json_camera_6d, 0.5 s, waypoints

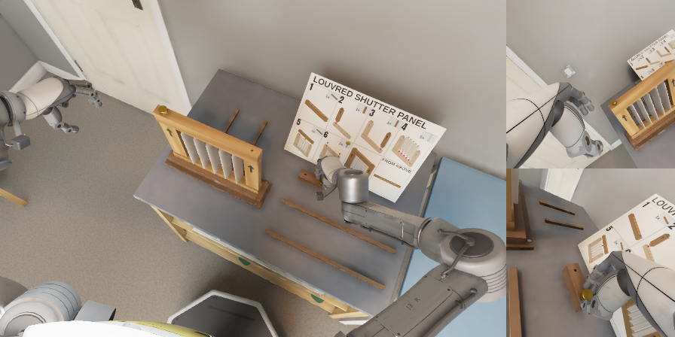R 231 36 1132, 2 41 91, -23 -89 40, 19, tips 15 29 134, 25 64 136, 7 64 136, -11 43 71. L -390 -124 785, 17 26 95, -50 85 -14, 60, tips 12 -13 134, 25 -89 135, 6 -89 135, -11 -44 71. Base. Camera 1100, -2 -42 -91
{"right": {"position": [0.231, 0.036, 1.132], "rotation": [-0.973, 0.218, -0.076, -0.230, -0.885, 0.405], "gripper": 0.019, "thumb": [0.015, 0.029, 0.134], "index": [0.025, 0.064, 0.136], "middle": [0.007, 0.064, 0.136], "ring": [-0.011, 0.043, 0.071]}, "left": {"position": [-0.390, -0.124, 0.785], "rotation": [0.850, 0.452, -0.269, -0.500, 0.854, -0.144], "gripper": 0.060, "thumb": [0.012, -0.013, 0.134], "index": [0.025, -0.089, 0.135], "middle": [0.006, -0.089, 0.135], "ring": [-0.011, -0.044, 0.071]}, "base": [0.000, 0.000, 0.000]}

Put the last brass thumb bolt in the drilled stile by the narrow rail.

{"right": {"position": [0.231, 0.036, 1.130], "rotation": [-0.973, 0.218, -0.076, -0.229, -0.885, 0.405], "gripper": 0.003, "thumb": [0.016, 0.042, 0.131], "index": [0.025, 0.057, 0.134], "middle": [0.006, 0.061, 0.133], "ring": [-0.011, 0.043, 0.066]}, "left": {"position": [-0.392, -0.131, 0.783], "rotation": [0.855, 0.438, -0.279, -0.493, 0.854, -0.169], "gripper": 0.052, "thumb": [0.013, -0.018, 0.134], "index": [0.025, -0.084, 0.135], "middle": [0.006, -0.084, 0.135], "ring": [-0.011, -0.044, 0.070]}, "base": [0.000, 0.000, 0.000]}
